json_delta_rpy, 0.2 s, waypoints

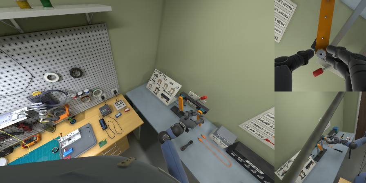R 646 -326 277, 76 -65 -6, 54 68 -49, 30, tips 0 -27 176, 15 25 178, -15 25 178. Base. Camera 128 21 959, 65 22 -73, 32 -95 0

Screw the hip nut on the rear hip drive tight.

{"arm": {"position": {"x": 1.4, "y": -0.3, "z": 0.2}, "rotation": {"roll": -17.5, "pitch": 14.8, "yaw": -0.7}, "thumb": {"thumb_x": 0.0, "thumb_y": 0.7, "thumb_z": 0.0}, "index": {"index_x": 0.0, "index_y": -0.1, "index_z": -0.1}, "middle": {"middle_x": 0.0, "middle_y": 0.1, "middle_z": -0.1}}, "base": {"forward": -0.1, "left": -0.1, "turn_left": 0.0}}
